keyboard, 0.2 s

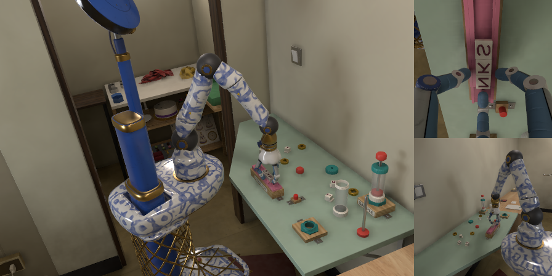R 151 911 1280, -1 100 6, 98 2 -18, 42, tips 0 -29 147, 25 15 147, -24 14 146. Camera 980, -6 47 88, 99 13 0

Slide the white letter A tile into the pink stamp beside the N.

> r2 z2
